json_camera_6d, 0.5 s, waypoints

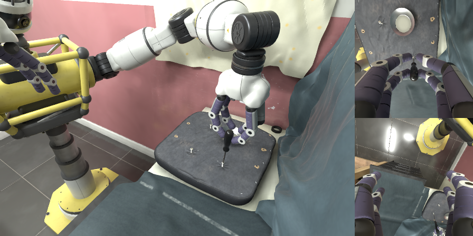R -445 -32 523, 0 82 58, 24 -56 79, 202, tips 29 -117 235, 29 116 235, -29 116 235, -29 -116 235. L 198 45 687, 3 77 64, 76 40 -51, 11, tips 29 19 235, 29 -18 235, -29 -22 235, -29 24 235. Camera 672, 0 -82 -58
{"right": {"position": [-0.445, -0.032, 0.523], "rotation": [-0.970, -0.138, 0.199, 0.242, -0.563, 0.791], "gripper": 0.202, "thumb": [0.029, -0.117, 0.235], "index": [0.029, 0.116, 0.235], "middle": [-0.029, 0.116, 0.235], "ring": [-0.029, -0.116, 0.235]}, "left": {"position": [0.198, 0.045, 0.687], "rotation": [0.647, -0.505, 0.572, 0.762, 0.397, -0.511], "gripper": 0.011, "thumb": [0.029, 0.019, 0.235], "index": [0.029, -0.018, 0.235], "middle": [-0.029, -0.022, 0.235], "ring": [-0.029, 0.024, 0.235]}}

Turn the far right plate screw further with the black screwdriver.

{"right": {"position": [-0.445, -0.032, 0.523], "rotation": [-0.970, -0.138, 0.199, 0.242, -0.562, 0.791], "gripper": 0.202, "thumb": [0.029, -0.117, 0.235], "index": [0.029, 0.116, 0.235], "middle": [-0.029, 0.116, 0.235], "ring": [-0.029, -0.116, 0.235]}, "left": {"position": [0.175, 0.045, 0.695], "rotation": [-0.212, -0.635, 0.743, 0.977, -0.156, 0.145], "gripper": 0.012, "thumb": [0.029, 0.019, 0.234], "index": [0.029, -0.018, 0.235], "middle": [-0.029, 0.026, 0.209], "ring": [-0.029, -0.026, 0.209]}}
